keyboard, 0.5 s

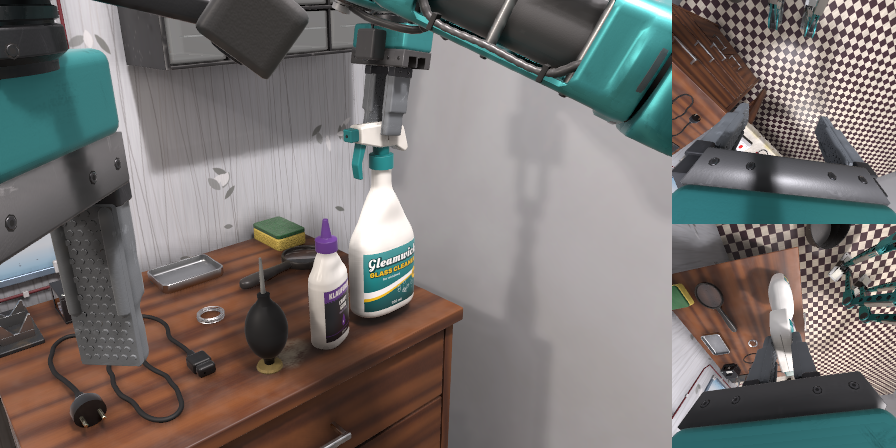R 55 146 739, -13 99 -11, 63 0 -77, 24. L -110 133 166, 0 100 0, -11 0 -99, 94. Camera 426, -1 36 93, 100 4 0

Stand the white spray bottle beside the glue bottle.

R> f15 s1 x16
